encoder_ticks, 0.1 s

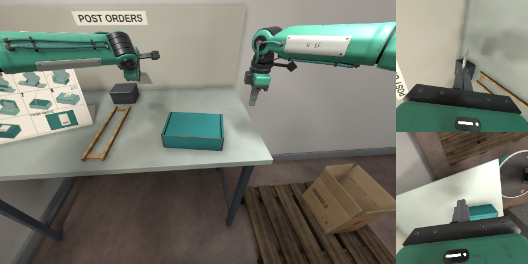R joints 120 29 -119 79 -62 83 -45, 677 -197 150, 0 0 -100, -100 5 0, 0. L joints 121 37 -119 89 65 -58 -22, 801 268 213, 77 16 -62, -63 -3 -78, 0. Torso joints 517. Base. Head 1 41. Camera 140 2 466, 75 1 -66, 2 -100 0
3412,2378,696,2948,1341,2993,1534,0,3426,2468,691,3059,2790,1387,1798,0,517,0,0,2048,2061,2515

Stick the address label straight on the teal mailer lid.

3412,2378,696,2948,1341,2993,1534,0,3443,2429,706,3113,2817,1336,1842,0,517,0,0,2048,2061,2515
